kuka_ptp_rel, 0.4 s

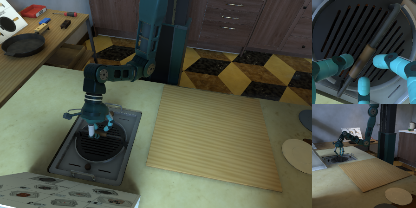R joints 19 5 114 18 -83 155, 446 -92 810, 1 0 -100, -99 -16 -1, 33, tips 0 -26 152, 20 12 152, -21 12 152. Torso joints 644. Base. Camera 813 238 1465, -65 -18 -73, -32 95 5

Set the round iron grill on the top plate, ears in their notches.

PTP_REL {A1 -0.02, A2 7.00, A3 9.98, A4 0.21, A5 -16.17, A6 5.18}
GRIP(50.9)
SET_thumb({thumb_x 0.0, thumb_y 0.5, thumb_z 1.1})
SET_index({index_x 0.9, index_y 0.2, index_z 1.2})
SET_middle({middle_x 0.4, middle_y -0.8, middle_z 1.1})
